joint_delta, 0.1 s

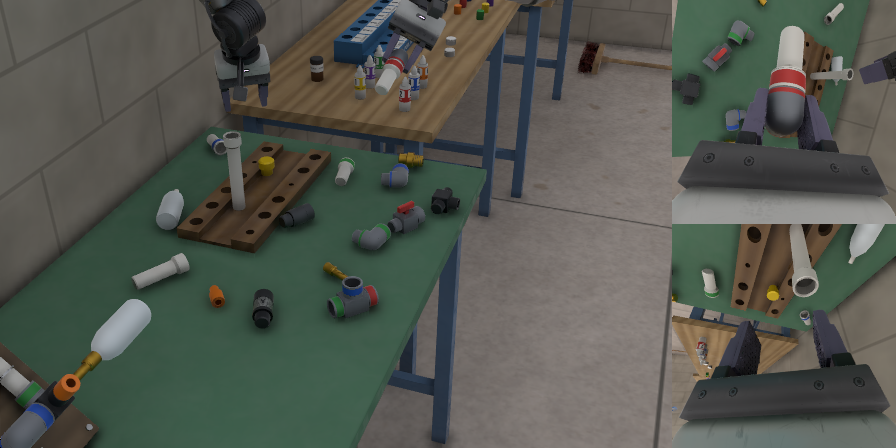R joints 27 86 -87 112 71 -49 43, 172 -476 1078, -27 8 -96, -21 -98 -2, 59. L joints 26 5 -82 104 15 -61 55, 275 -199 1136, 21 -65 -73, -60 -68 43, 34. Torso joints 702. Base. Camera 1594 -946 1730, -77 35 -53, 43 90 -3

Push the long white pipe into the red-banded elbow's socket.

R472493481463457548462500 L500500500500499500500466 B500500500
